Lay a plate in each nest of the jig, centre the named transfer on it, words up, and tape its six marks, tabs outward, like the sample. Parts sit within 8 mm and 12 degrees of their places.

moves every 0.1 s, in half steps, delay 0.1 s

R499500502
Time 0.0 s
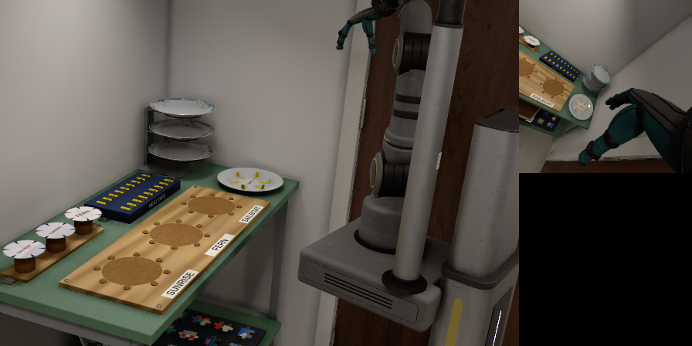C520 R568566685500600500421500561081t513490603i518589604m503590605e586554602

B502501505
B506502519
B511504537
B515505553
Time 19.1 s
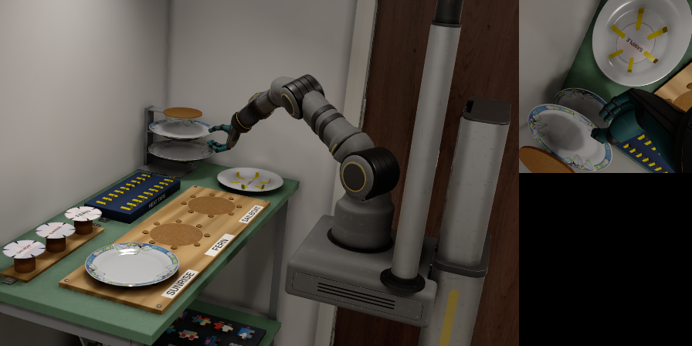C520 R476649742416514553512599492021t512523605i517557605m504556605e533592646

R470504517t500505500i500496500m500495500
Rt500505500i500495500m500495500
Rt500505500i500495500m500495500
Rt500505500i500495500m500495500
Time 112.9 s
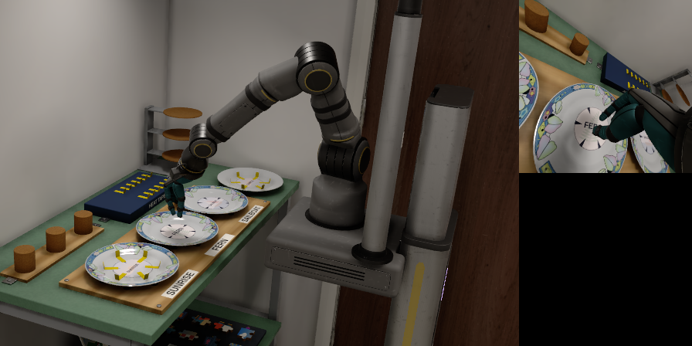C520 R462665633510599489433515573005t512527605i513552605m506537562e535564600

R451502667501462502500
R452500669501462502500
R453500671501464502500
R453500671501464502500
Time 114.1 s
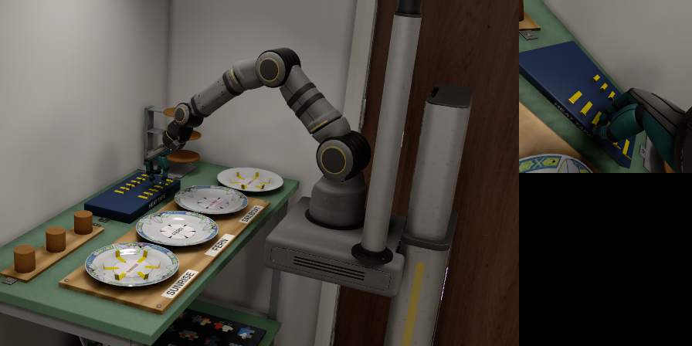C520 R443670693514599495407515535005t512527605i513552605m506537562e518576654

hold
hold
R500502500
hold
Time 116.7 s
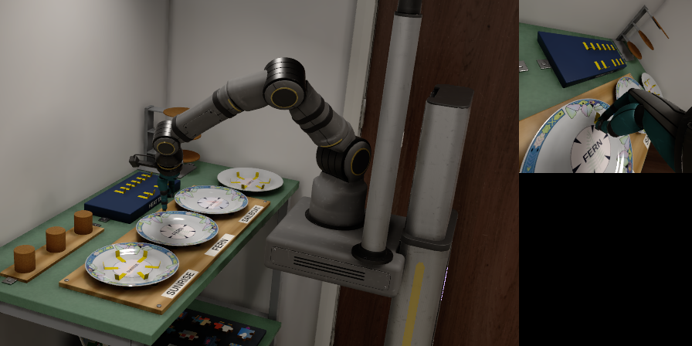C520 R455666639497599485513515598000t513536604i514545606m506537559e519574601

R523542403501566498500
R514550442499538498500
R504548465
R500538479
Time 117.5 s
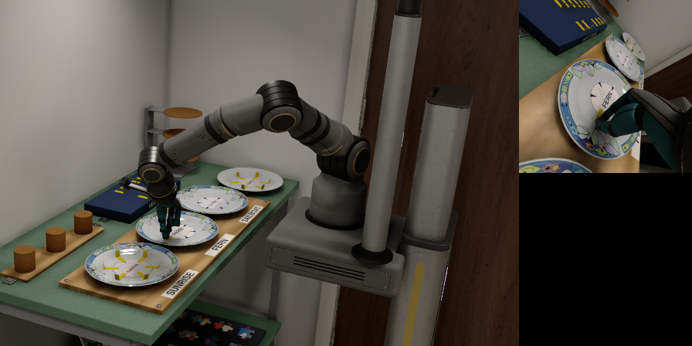C520 R458675621493599488547514587000t512535604i514545606m506537559e517584591

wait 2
Rt500502499i500498499
R501496502t500501500i500499500
Rt500499500i500501500
Rt500499500i500502500
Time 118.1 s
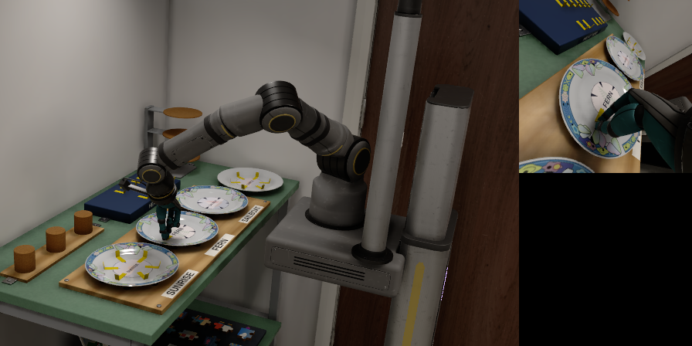C520 R458676621493599488547514587000t512534604i514545606m506537559e517584591

Rt500498500i500503500
Rt500497500i499503500
R501488502t500494500i499505500m500500501
R499474504m500500502
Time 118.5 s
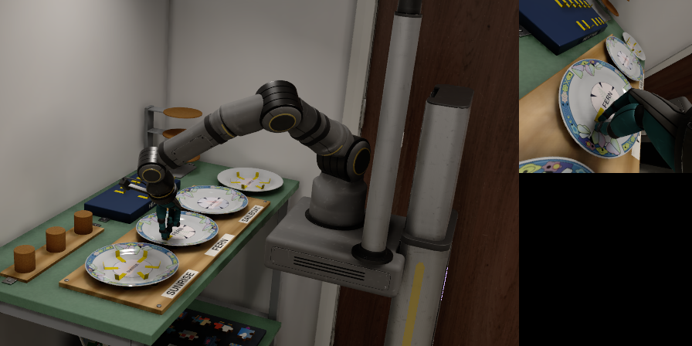C520 R458675621493599488547514587000t512532605i513548606m506537559e517584591

R494454514500494500500
R487440533500482500500m500500502
R472448573500458500500
R456466613500436500500
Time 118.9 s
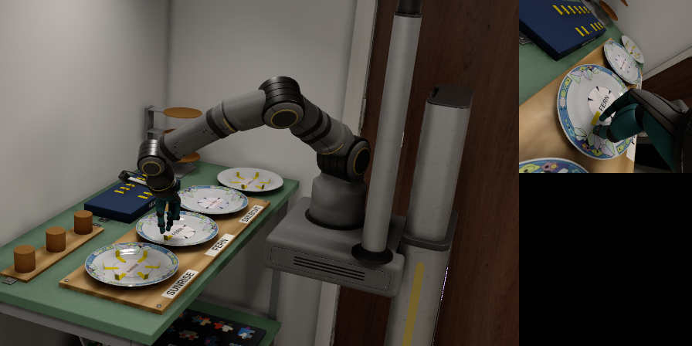C520 R457670622493599487545514588004t512527605i513552606m506537561e518581592

R443484646500414500500m500500501
R437494661500402500500
R435496667500394500500
R436498669501390502500
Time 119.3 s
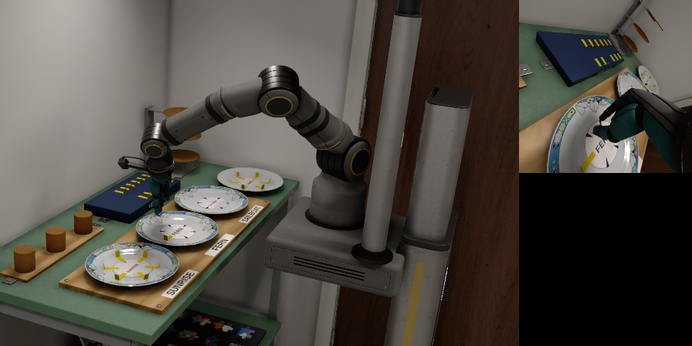C520 R450666640499599485510515598004t512527605i513552606m506537562e516577600

R434498672501388502500
R434498672501388502500
R434498672501390502500
R434496670501392504500
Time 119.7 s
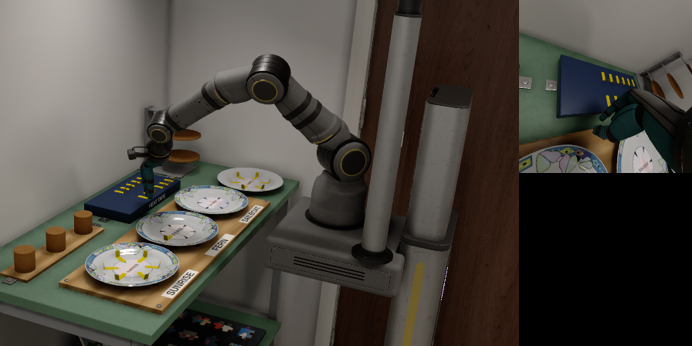C520 R440666664508599486456516588005t512527605i513552606m506537562e511576619

R434494666502398506500
R440496656500408506500
R455510624500430506500
R472528588500454506500
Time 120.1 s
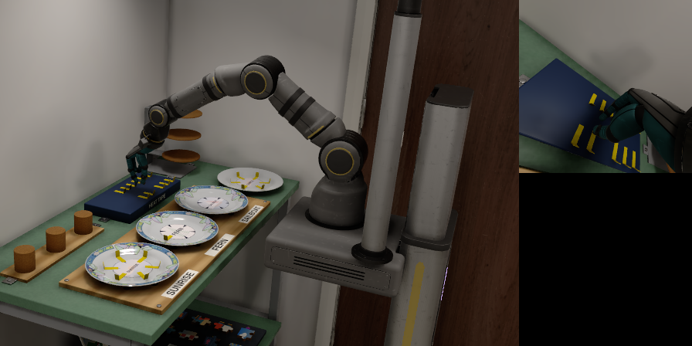C520 R430666688514599493417516553005t512527605i513552606m506537562e509582647

R486538550499474504500
R492540523
R497530509
hold
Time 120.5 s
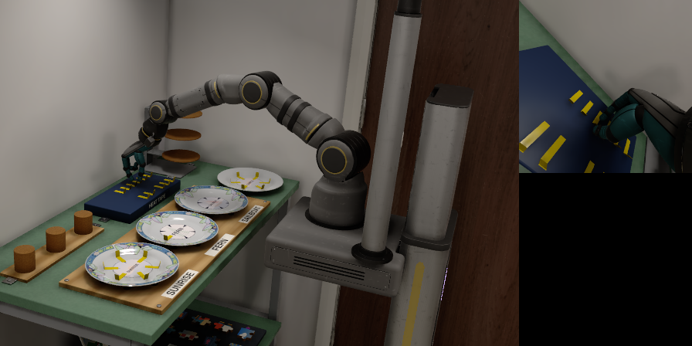C520 R426671699514599495407514535005t512527605i513552606m506537562e508592659

hold
hold
hold
hold
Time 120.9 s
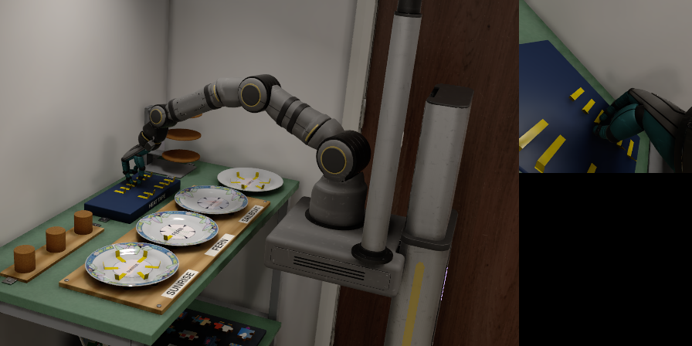C520 R426673700513599495407514534005t512527605i513552606m506537562e508594659

hold
Rt501505500i501494500
hold
Rt501505500i501493500
Rt500505500i501494499
R500494500t500505500
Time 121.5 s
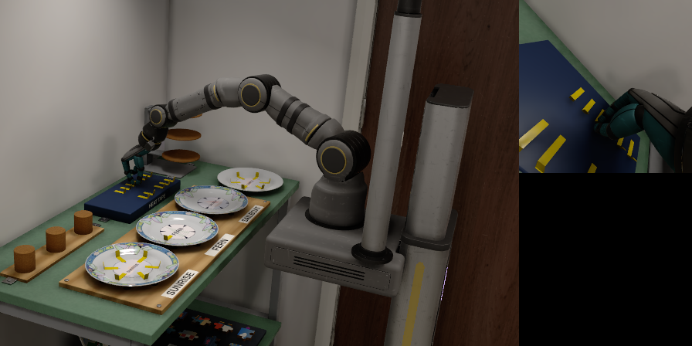C520 R426673700513599495407514534000t513532605i514547606m506537562e508594659

R500484500t500503500
R503468497500498500500t500503499i500496499m500500499
R509448489500492500500t500503498m500500498
R526446467500476500500t501504498i501494498m500500497
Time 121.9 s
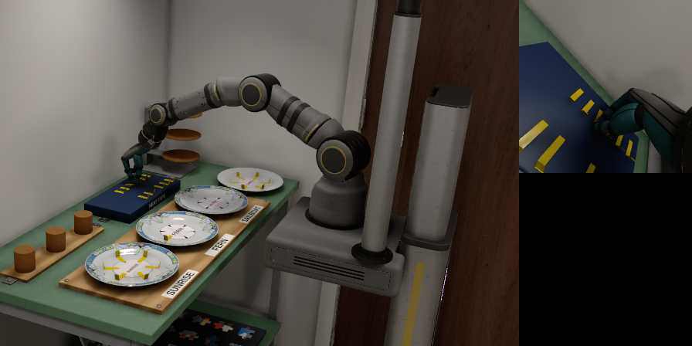C520 R426672699513599495407514534000t513533605i514544606m506537562e508593659

R550460435500452500500
R574480405500428500500
R589494384498410501500
R597500371498400501500
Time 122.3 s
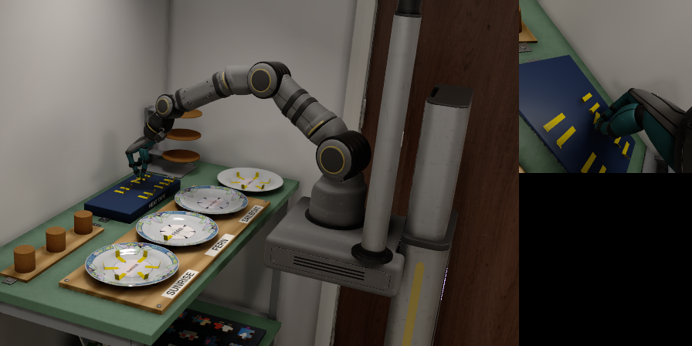C520 R432665693514599498402514517000t513533604i514542605m506537559e515583659

R600502366498396501500
R600502366500394500500
R600502366500394500500i500497499m500500499
R601502368498394501500
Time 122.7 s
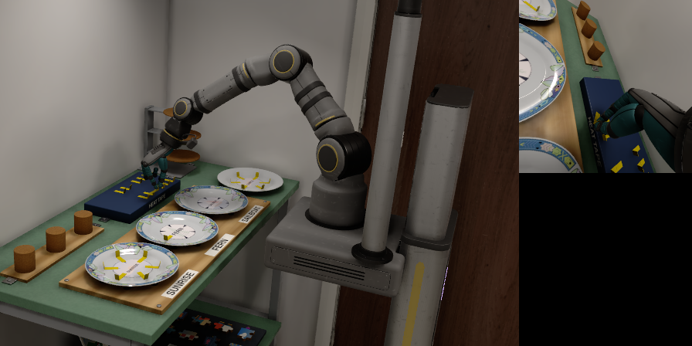C520 R446666674513599505407514467000t513533604i514543605m506537559e527575663

R599502370498398499500
R589512386498410499500
R572528414498430499500
R551544445498454499500
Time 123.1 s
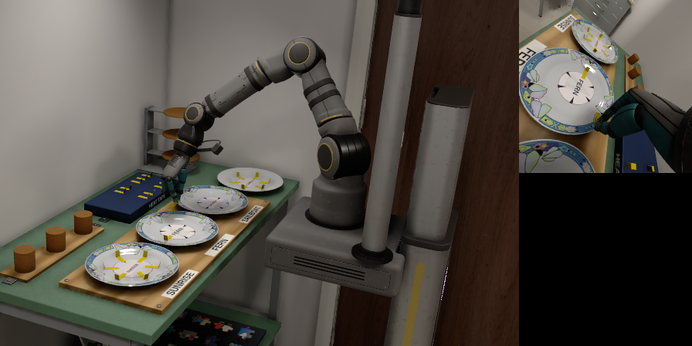C520 R461666655509599511436514425000t513533604i514543605m506537558e534571663

R530548474
R515544494
R509534503500496500500
R504524505500498500500
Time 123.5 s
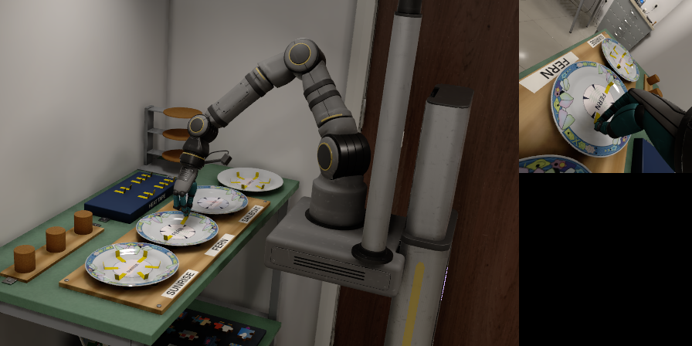C520 R467673649507599512452514413000t513533604i514543605m506537558e534573666

hold
hold
R501502502
hold
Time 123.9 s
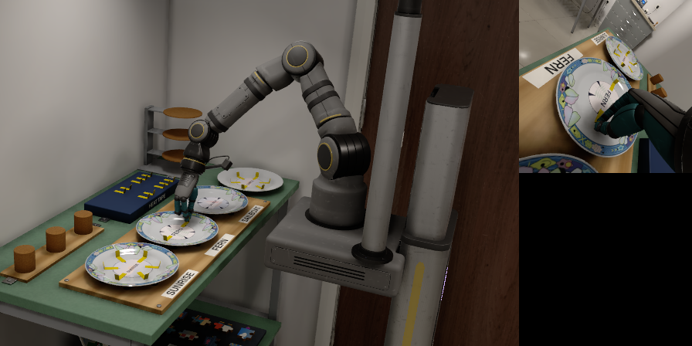C520 R468676649507599512453514413000t513533604i514543605m506537558e533574667

hold
Rt500502499i500498499
R500498500t500499500i500499500
Ri500501500
Rt500499500i500502500
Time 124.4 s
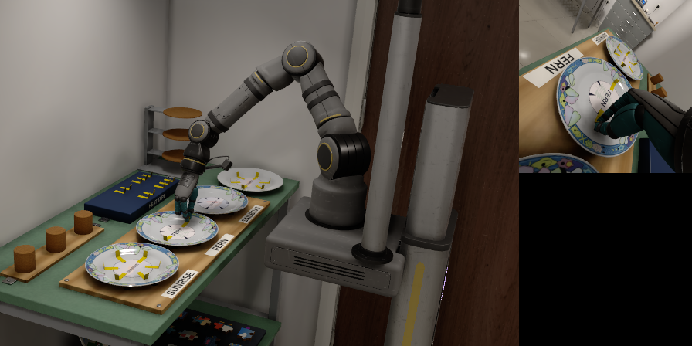C520 R468676649507599512453514413000t513532604i514543605m506537558e533574667

Rt500498500i500502500
R501498502t500497500i499505500
R501490502t500494500i498512500m500500502
R499478502500502500500i498511500m500500503
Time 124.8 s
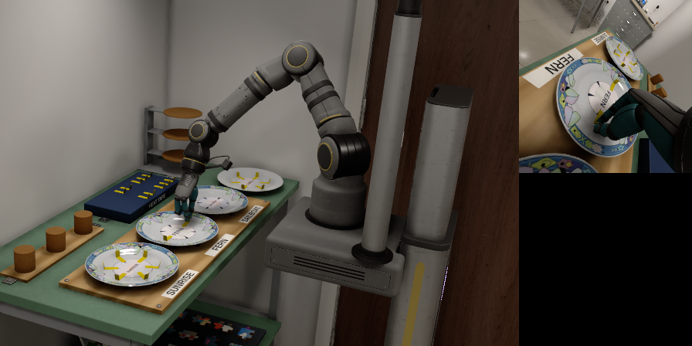C520 R468676649507599512453514413000t512530605i514543605m506537558e533574667

R494456508500506500500t500498500i499507499
R487440519500518500500i500502500
R466446548500550500500m500500501
R444462577500582500500t500501500
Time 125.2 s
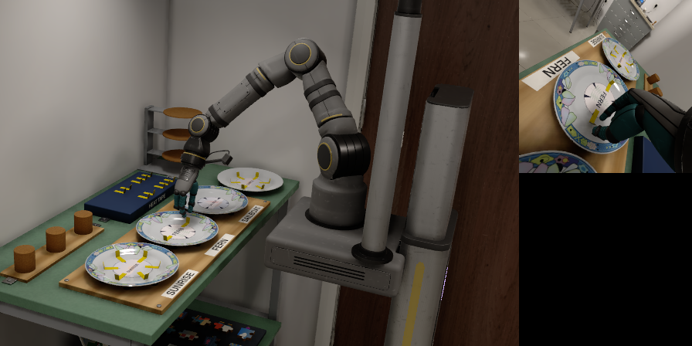C520 R467671650507599512450514414006t512526605i513552605m506537561e535572665

R426480603500612500500
R418490616500626500500
R415494621500634500500
R415496621501634502500
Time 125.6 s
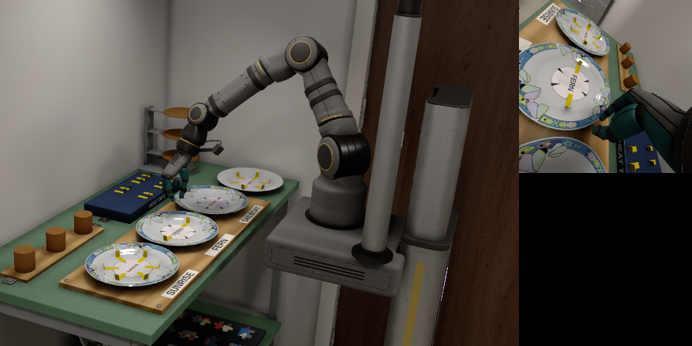C520 R457666664513599506413515454005t512527605i513552606m506537562e532570661

R418498618502630501500
R424502608502616501500
R441516582502588501500
R460532556503558503500
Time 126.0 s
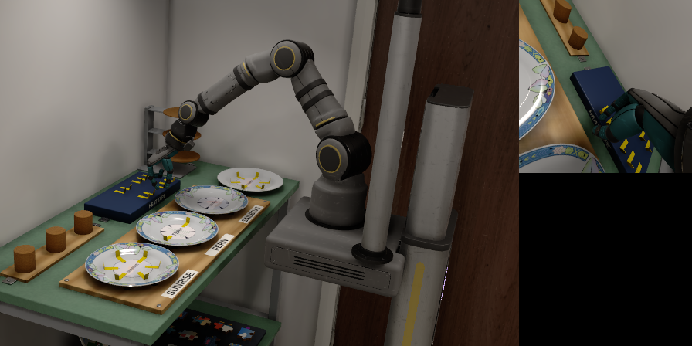C520 R446666679515599497402515510005t512527605i513552606m506537562e524571655

R479540529
R491540513502514501500
R497528505
hold
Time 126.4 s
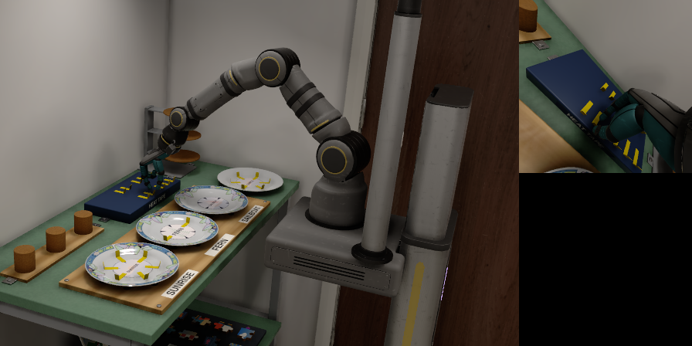C520 R441671686513599495407514534005t512527605i513552606m506537562e517576653

hold
hold
hold
hold
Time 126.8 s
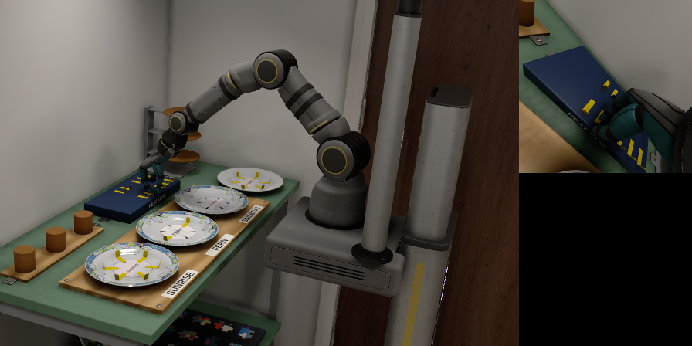C520 R441673686513599495407514535005t512527605i513552606m506537562e516577653

Rt500506500i500494500
hold
Rt500506500i501493500
Rt500506500i501494499
R500494500t500504498i501494498
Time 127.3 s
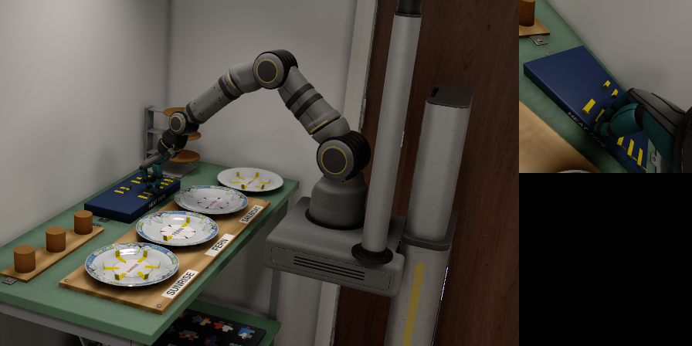C520 R441673686513599495407514535000t513532605i514546606m506537562e516577653

R500484500t501504498i501494498m500500498
R501466496500506500500t501505498
R504448484500518500500m500500497
R506448465500542500500
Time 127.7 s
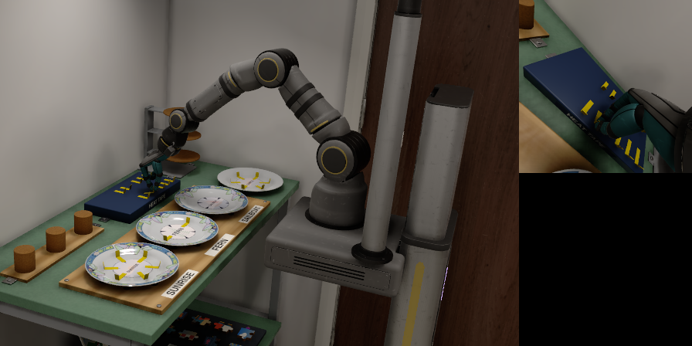C520 R441671686513599495408514536000t513534604i514543605m506537560e517576652

R511464438499576498500t500504499
R514482421499604498500
R516492412500626500500
R514492412502636501500
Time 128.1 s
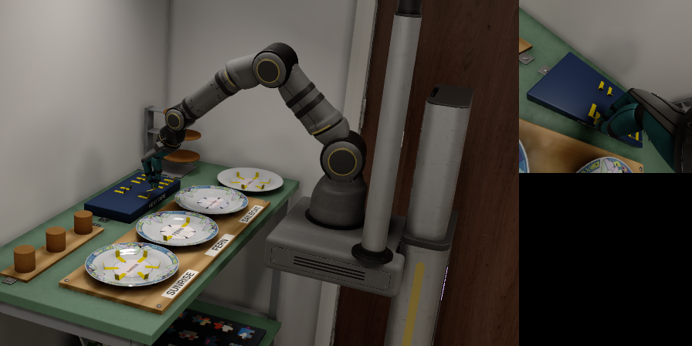C520 R443666677512599489427516566000t513534604i514544605m506537559e515572637

R514492414504642501500
R513494417506644500500
R513496419506644500500
R513500419504644499500
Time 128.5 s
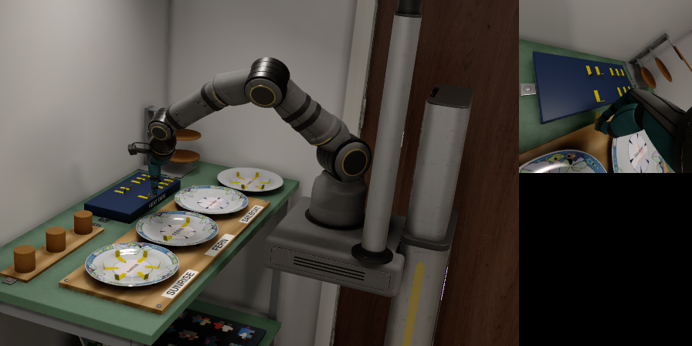C520 R445665664502599484489516598000t513534604i514544605m506537559e511577614

R515502416504644499500
R516502414501644498500
R517504409501644498500
R518504405499642498500
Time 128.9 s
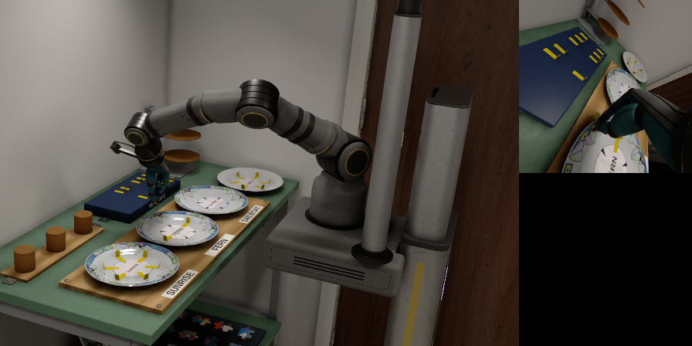C520 R446665652491599489558515580000t513534604i514544605m506537559e506587605

R518504401499640498500
R518512405497626497500
R515530425497598497500
R509546447497566497500
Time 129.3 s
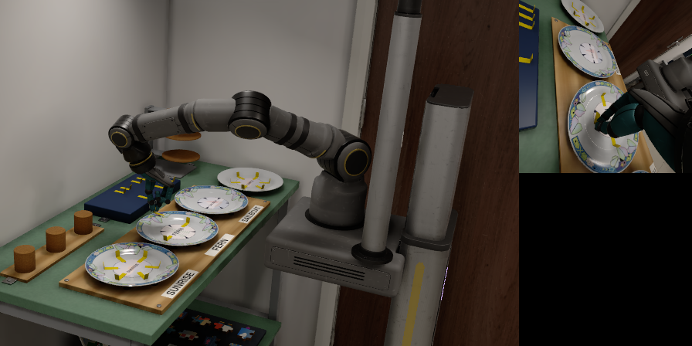C520 R449666637486599498596515524000t513534604i514544605m506537559e502594606

R502550470498536499500
R494544487
R490534495
R489524499
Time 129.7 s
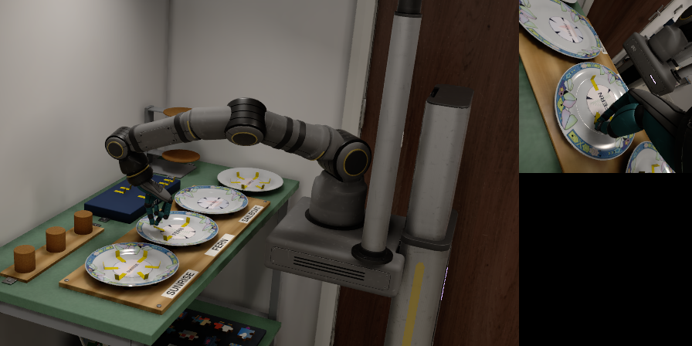C520 R449673632486599500599514503000t513534604i514544605m506537559e500598606

hold
R496506501
hold
hold
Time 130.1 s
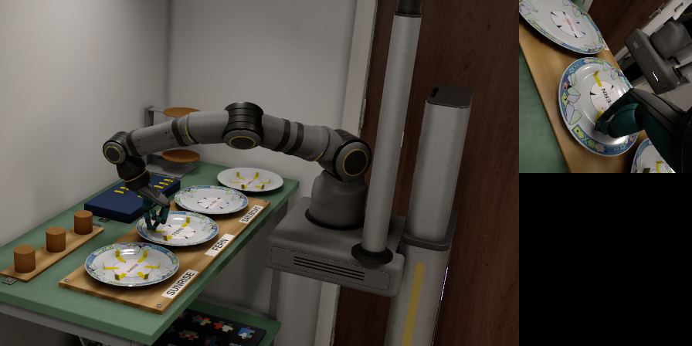C520 R448676632486599500599514502000t512534604i514544605m506537559e499600607

R501498502t501504499i500497499
Rt500501500i500499500
R501496502t500499500i500501500
Rt500499500i500501500
Rt500498500i500502500
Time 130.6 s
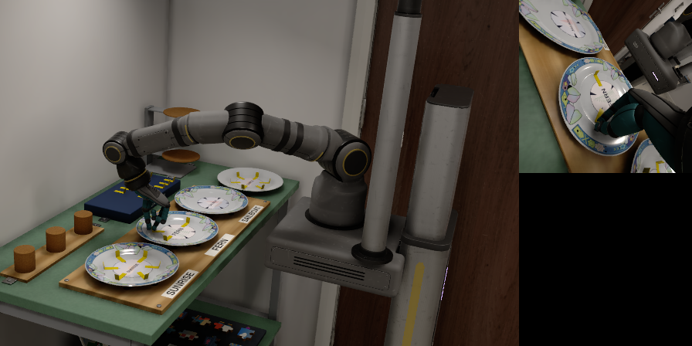C520 R448676632486599500599514502000t512532605i514544606m506537559e499600607

Rt500498500i499504500
R501488502t500496500i499509500
R499474504500498500500t501494499i499512499m500500502
R496454514500490500500t500497499i499508499m500500503
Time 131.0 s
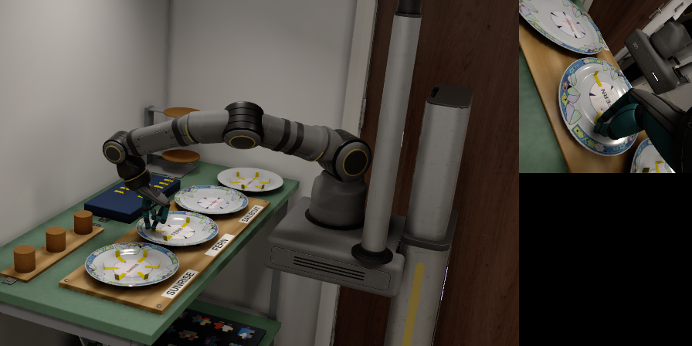C520 R448675632486599500599514502000t512530605i514545606m506537559e499600607

R490440528500474500500t500499500i499504500m500500502
R478448559500440500500m500500502e500492508
R467466587500404500500i500499500
R461484608500376500500
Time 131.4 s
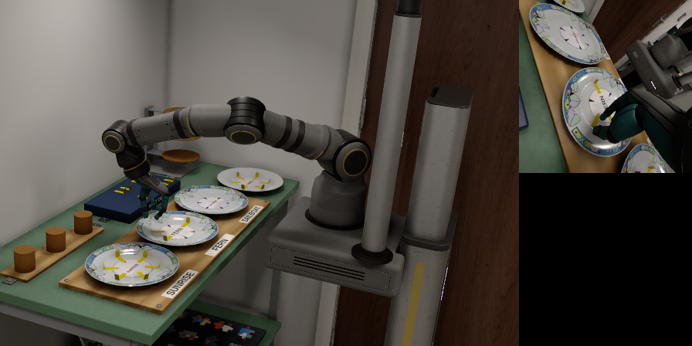C520 R447668635486599498598514513006t512527605i513553605m506537561e500597608

R458494613500362500500
R457496609500356500500
R460496604502354499500
R461496599502352499500
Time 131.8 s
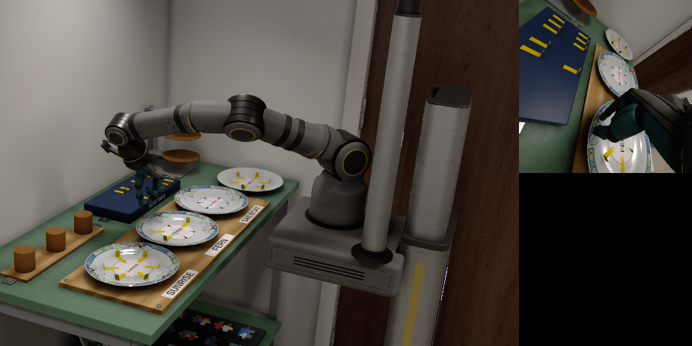C520 R440666651490599489570515570005t512527605i513552605m506537562e500596610

R462498597502352501500
R462498597501352502500
R460498597501352502500
R459498602501352502500
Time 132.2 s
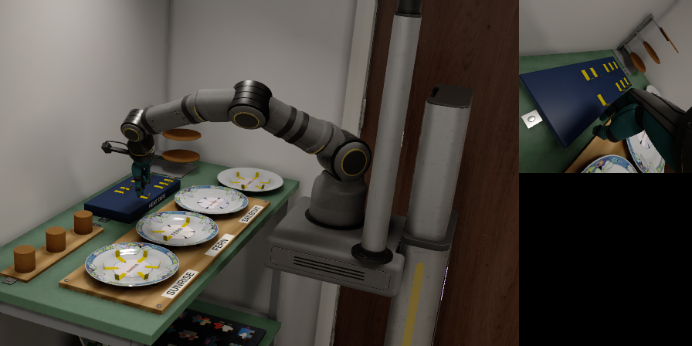C520 R435666665500599485503515599005t512527605i513552605m506537562e503588614

R456498605501352504500
R455498609501358504500
R455496609502368506500
R463508592502398506500
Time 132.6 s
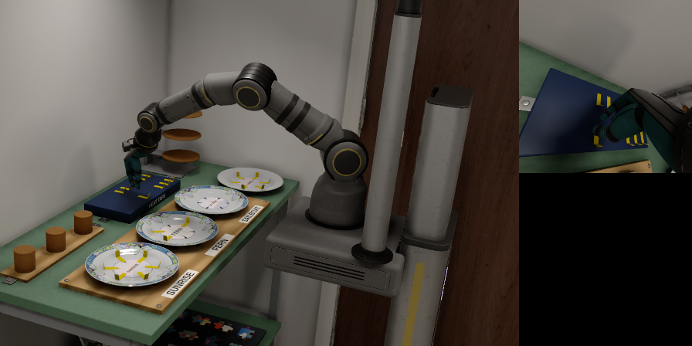C520 R429667679512599488434517574005t512527605i513552605m506537562e504583633

R473524571500430506500
R485536542500462506500
R494538521
R498528507
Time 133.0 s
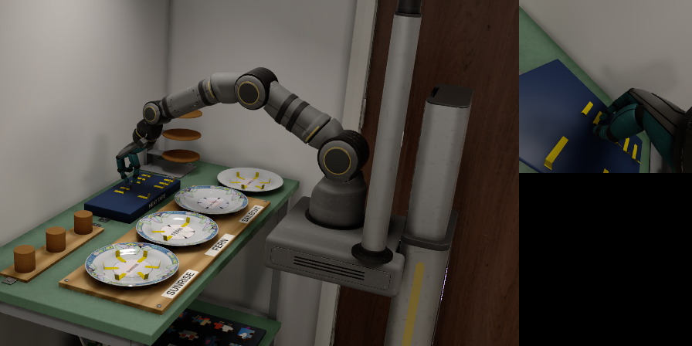C520 R424670691514599495408515537005t512527605i513552605m506537562e506590652

hold
hold
hold
hold
